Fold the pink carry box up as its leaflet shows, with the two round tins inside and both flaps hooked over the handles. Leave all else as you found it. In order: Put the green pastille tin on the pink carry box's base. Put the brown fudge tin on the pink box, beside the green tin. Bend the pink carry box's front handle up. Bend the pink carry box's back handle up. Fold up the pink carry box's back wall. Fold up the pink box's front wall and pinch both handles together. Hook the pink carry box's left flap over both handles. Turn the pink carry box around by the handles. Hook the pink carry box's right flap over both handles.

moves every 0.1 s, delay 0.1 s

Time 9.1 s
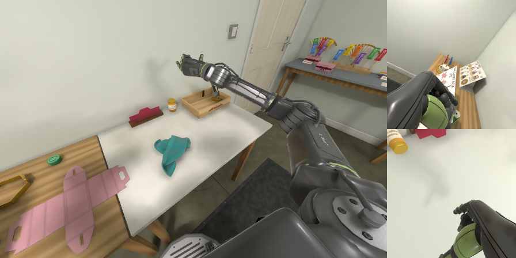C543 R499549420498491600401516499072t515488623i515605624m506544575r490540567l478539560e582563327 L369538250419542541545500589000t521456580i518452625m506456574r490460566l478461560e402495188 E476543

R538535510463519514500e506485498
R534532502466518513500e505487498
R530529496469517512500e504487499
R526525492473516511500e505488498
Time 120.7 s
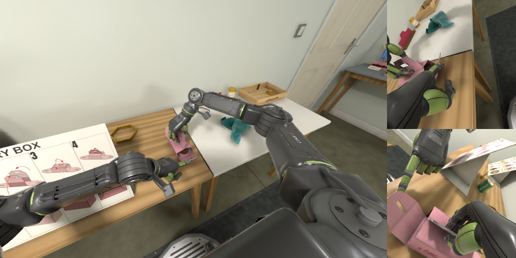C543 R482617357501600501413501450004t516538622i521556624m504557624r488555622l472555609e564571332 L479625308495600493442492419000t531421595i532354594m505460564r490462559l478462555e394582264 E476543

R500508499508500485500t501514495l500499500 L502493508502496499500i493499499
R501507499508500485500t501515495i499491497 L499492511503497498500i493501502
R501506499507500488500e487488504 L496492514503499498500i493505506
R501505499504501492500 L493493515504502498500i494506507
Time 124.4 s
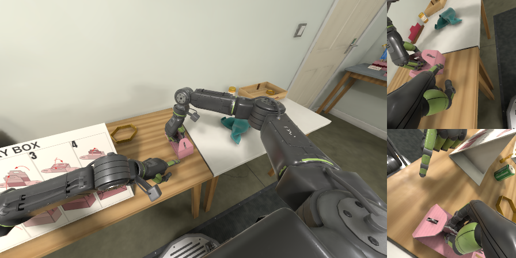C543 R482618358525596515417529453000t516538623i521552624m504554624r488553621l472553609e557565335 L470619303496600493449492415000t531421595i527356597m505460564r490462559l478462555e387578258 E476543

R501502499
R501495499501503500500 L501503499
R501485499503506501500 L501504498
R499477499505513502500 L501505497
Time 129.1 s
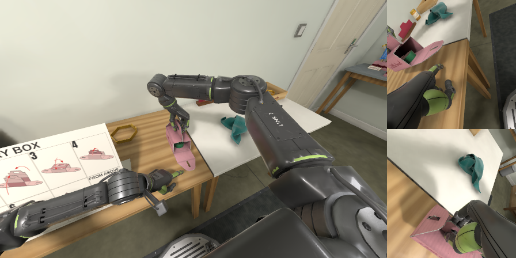C543 R479606362480595475587529541000t516540623i521554625m504554625r487553622l472551609e537547334 L474632301496600493446492416000t531421595i527356597m505460564r490462559l478462555e390587257 E476543

R502520498506500504500 L515494508
R501522498506500504500 L508491506
R500521498505501502500 L503489504
R499518498503501501500 L501489504
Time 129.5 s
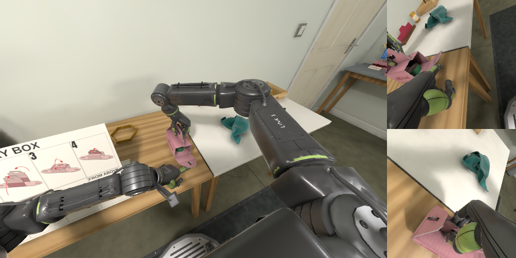C543 R480614362475595483585530544000t516540623i521554625m504554625r487553621l472551609e541551335 L480630304495600493446492416000t531421595i527357597m505460564r490462559l478462555e395587263 E476543

R500513498 L499491505
R501509499 L499494504
Ri499488495m500497499r500500501l500499499 L500497502
hold
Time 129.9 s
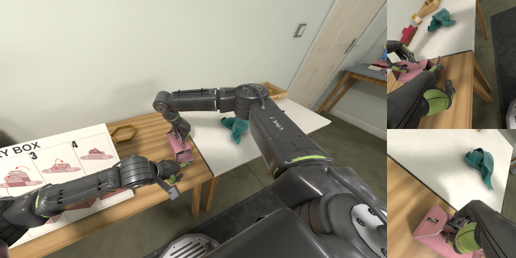C543 R479619362474596486585529544000t515538623i521552625m504553624r487552621l472551609e542554335 L480626307496600493446492416000t531421595i527357597m505460564r490462559l478462555e396584265 E476543

hold
R501504499t502520492i500490496r500498499 L500501499
Re498498500 L499500500i499499499
L495496504501501499500e493492498
L490491509503503498500
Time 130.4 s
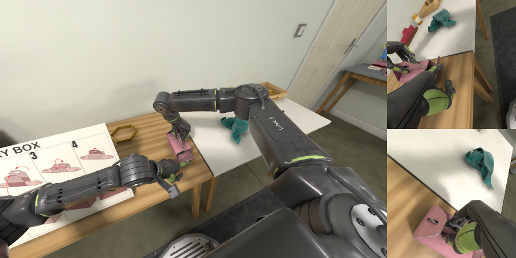C543 R479619362474596487585529544000t516538624i521552625m504553625r487552622l473550608e541553336 L480625307496600493446492416000t531421595i527356596m505460564r490462559l478462555e395583265 E476543

L486489515504505497500i500501500
L484489519505506497500i501500500
L484491523506506496500i501501500
L485495524506506495500i501500500
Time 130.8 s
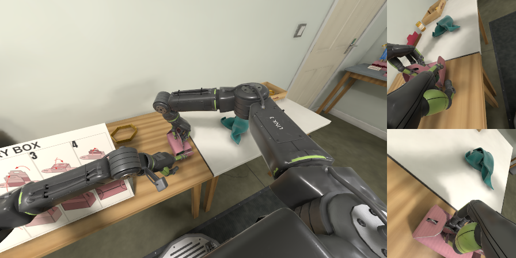C543 R479619362474596486585529544000t516538624i522552625m504553625r487552622l473550608e542553336 L475621313499600498440498420000t531421595i527357597m505460564r490462559l478462555e391580262 E476543

L486498524506506495500
L488501522505506496500i499501502
L491502519505505497500i497502503
L492503515504504497500i496502503
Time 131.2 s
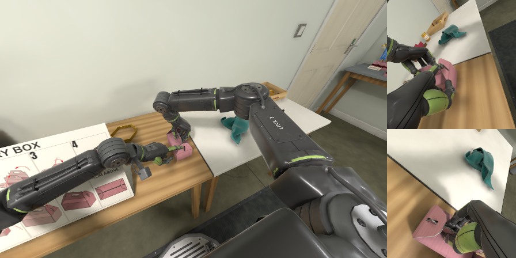C543 R479619362474596486585529544000t516538624i522552625m504553625r487552622l473550608e542553336 L469619325506600506432508427000t531421595i528357598m505460564r490462559l478462555e388580258 E476543

L493504512503502497500i496500501
L494504510i496498497
L496504509501500499500i496497496
L497503507i495497496
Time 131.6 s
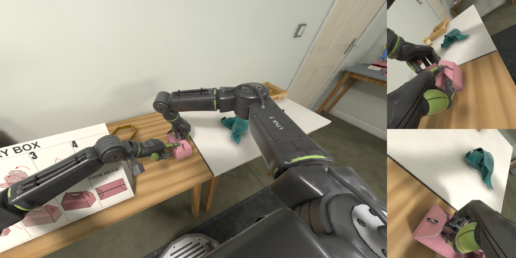C543 R479619363474596487585529544000t516538624i522552625m504553625r487552622l473550608e542553336 L467621330509599509430513430000t531421595i527359599m505460564r490462559l478462555e388581258 E476543

L498502504i495497495
L499502502500498500500i494496495e499496501
Rt501521491m501499499
Li493498498
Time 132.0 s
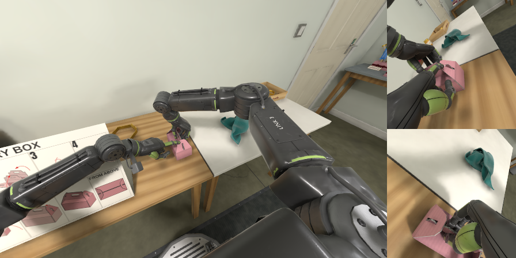C543 R479619363474596487585529543000t516538624i522552625m504553625r487552622l473550608e542553336 L466621331510599510429514431000t531421595i528356596m505460564r490462559l478462555e388581258 E476543

R501504498500499500500t501516494i499492497m500499500 L500500500i493500501
Rt500505498i499497499r500499500 L500498495i493502503
R501503498t500499500i500501500m499501500r500501500l500501500 L499496489i494504505
R501502498t500497500i500504500m500503500r500504500l500504500 L499493481498498501500i497503503
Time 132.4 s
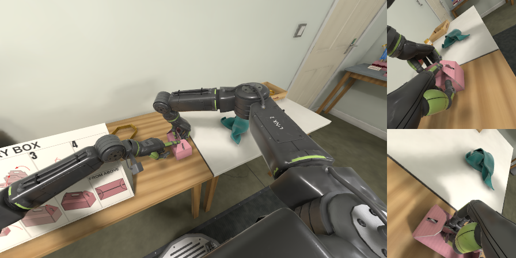C543 R479619363474596487585529544001t516537624i521552625m504553625r487552622l473550608e542553335 L466620330510599510430514431000t531421595i523355595m505460564r490462559l478462555e386580256 E476543

Rt500496500i501506500m500506500r500506500l499505500 L499491474498497502500i503499499
R500500498t499483500i501519501m500517501r500520500l499521501 L499488470497496503500i505498498
R501499498t499472500i500537500m500533500r500525500l500527502 L499487467496496503500i505499499
R501497499t499478501i501538499m501533500l500523502 L499486466495496503500i503499498
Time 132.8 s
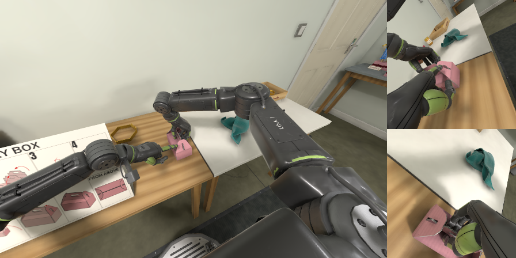C543 R479618362474596487585529544019t516527624i522559624m504562624r487564622l471563610e542552335 L465616319507599508433510427000t531421595i525356596m505460564r490462559l478462555e382577252 E476543

R502497500t500488500i499535497m501528499r501512500l501517499 L498485465494495504500
R503493500i498526497m501519499r500508500l501510499 L497482464494494505500i500500499
R502487500i497517498 L496480462493494505500i500501501
R501476500i499496502m500500501 L495481462493494505500
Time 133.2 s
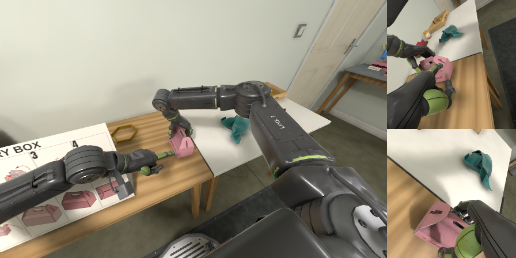C543 R480615362475596487585529544070t515510624i521596622m504592623r488582622l472584610e542551336 L463609305501600502438502422000t531421595i527355595m505460564r490462559l478462555e380573250 E476543

R500467499i501486504m499491502 L495482463494495504500
R500459498i501485503m499489502e501477497 L495486469496497503500
R500454499i501490502e498473496 L495490476497499502500
R500457500e497469494 L495494482
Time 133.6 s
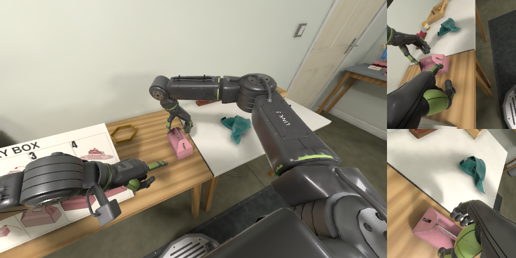C543 R479599362474596487585529544063t515509624i521587625m504587625r487585622l473587610e543542334 L460601289496600494444493417000t531421595i527356596m505460564r490462559l478462555e376565245 E476543

R500465500e496470493 L496497487
R501479499m500499500e498478494 L498499493
hold
hold
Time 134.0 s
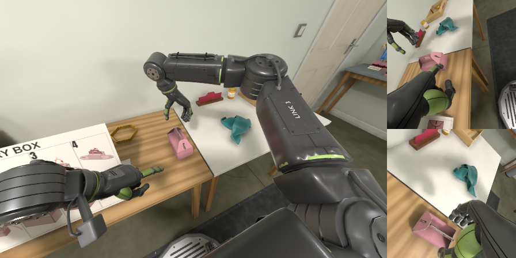C543 R480587362474596487585529544061t515509624i521584626m504585625r487585622l473587610e542533332 L458600285495600493444491417000t531421595i527356596m505460564r490462559l478462555e375565243 E476543

hold
hold
hold
hold
L502500499
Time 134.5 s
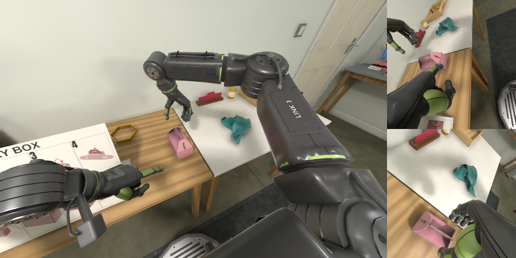C543 R480587362474596486585529544060t515509624i521584626m504584625r487585622l473587610e542533332 L458600285495600493444491417000t531421595i527356596m505460564r490462559l478462555e375564243 E476543

hold
L501501500
hold
hold
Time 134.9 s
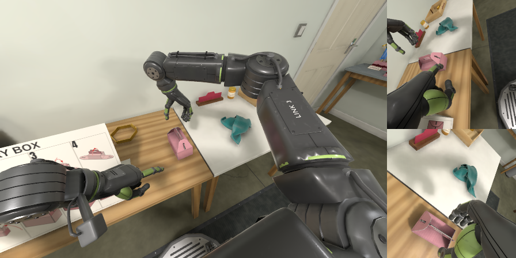C543 R480587362474596486585529544060t515509624i521584626m504584625r487585622l473587610e542533332 L458600285495600493444491417000t531421595i527356596m505460564r490462559l478462555e375564243 E476543

R499508499502500496500t500512500i500489500m500488500r500488500l500490500
R498517499505500491500
R498525499507500487500t500512500i500489500m500488500r500488500l500491499e473500497
R498528500508500485500t500510500i500488500m500489500r500489499l500492499e469500495 L500501499
